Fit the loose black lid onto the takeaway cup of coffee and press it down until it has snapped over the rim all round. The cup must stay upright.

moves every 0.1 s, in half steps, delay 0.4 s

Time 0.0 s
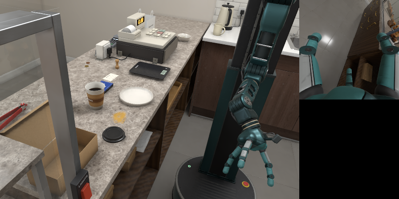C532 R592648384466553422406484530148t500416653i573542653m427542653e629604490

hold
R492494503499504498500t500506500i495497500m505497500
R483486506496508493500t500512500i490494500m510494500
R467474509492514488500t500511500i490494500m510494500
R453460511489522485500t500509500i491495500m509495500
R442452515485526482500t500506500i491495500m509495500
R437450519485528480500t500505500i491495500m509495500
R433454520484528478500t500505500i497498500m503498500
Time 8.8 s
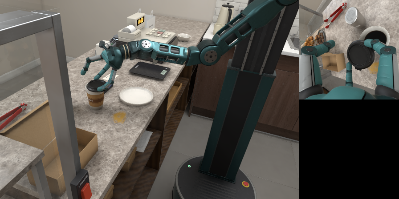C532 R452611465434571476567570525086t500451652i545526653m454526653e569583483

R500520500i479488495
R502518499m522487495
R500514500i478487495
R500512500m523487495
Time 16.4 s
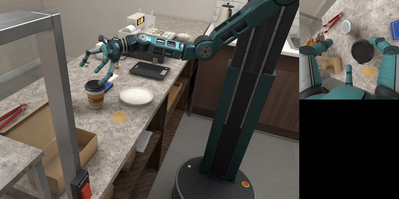C532 R451607476434571476567570525110t500443652i557533652m443533653e567581489

hold
R502500499
hold
R500500500
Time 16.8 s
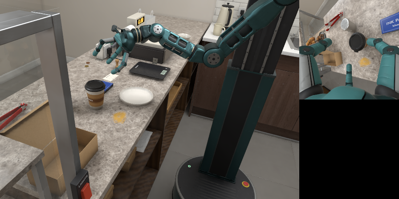C532 R464599481434571476567570524101t500442652i551529652m449530652e577589491

hold
hold
hold
hold
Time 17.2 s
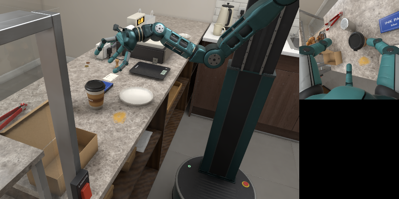C532 R465598481434571476567570524100t500442652i551529652m449529652e578589491

hold
hold
hold
hold
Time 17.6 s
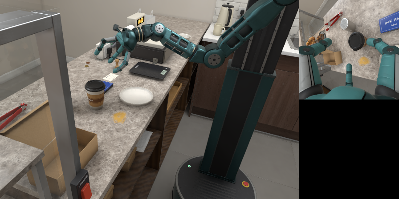C532 R465598481434571476567570524100t500442652i551529652m449529652e578589491

hold
hold
hold
hold
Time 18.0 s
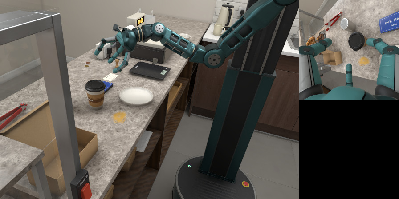C532 R465598481434571476567570524100t500442652i551529652m449529652e578589491

done
